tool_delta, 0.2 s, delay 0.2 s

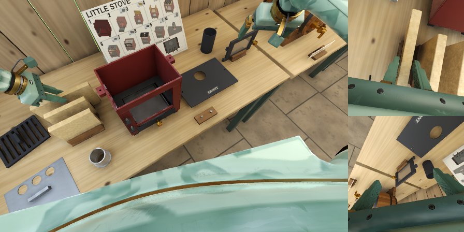R 278 364 469, 4 91 41, -100 0 9, 110. L -429 525 344, 40 88 25, 53 0 -85, 29. Base. Head -14 64. Camera 655, 0 90 44, 100 0 0

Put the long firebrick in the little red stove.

R500500500 L503500494500500500471
